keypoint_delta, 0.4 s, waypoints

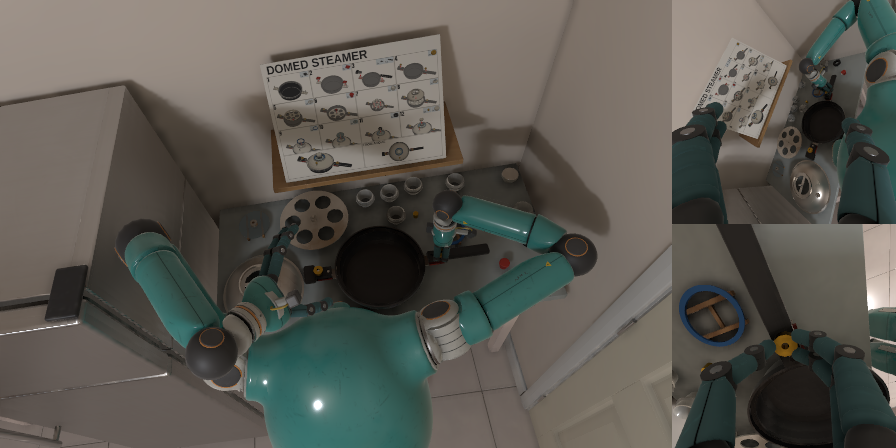R 152 1231 645, 0 100 -1, -20 -1 -98, 17, tips 0 -18 145, 12 16 147, -12 16 146. L -144 744 369, 47 45 76, 37 68 -64, 126, tips 0 75 145, 12 -74 147, -12 -74 147. Base. Camera 2178, -10 85 52, 99 12 0

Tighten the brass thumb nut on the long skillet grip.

R501500499513501473488501526t500514494i500489496m500490496 L500500500 B500500500
